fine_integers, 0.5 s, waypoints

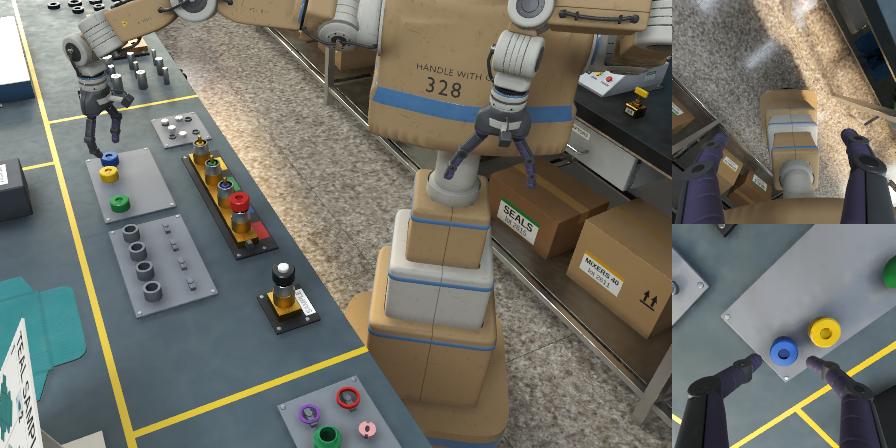R 112 -805 52, 0 0 -100, 99 -13 0, 51, tips 0 -34 146, 0 34 147. L 282 31 193, 0 0 -100, 0 -100 0, 126, tips 0 75 146, 0 -74 147. Base. Camera 1257 -131 828, -77 -9 -63, -15 99 4
11195,-80550,5244,23575,20721,6,5052,0,-3361,14606,0,3350,14688,28199,3139,19258,-31394,-4,32,12610,0,7457,14601,0,-7408,14653,0,0,0

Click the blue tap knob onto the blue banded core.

11234,-80627,2006,23615,20740,0,5051,0,-3360,14611,0,3381,14639,28204,3138,19257,-31401,-5,25,12610,0,7457,14601,0,-7408,14653,-7,-6,-1
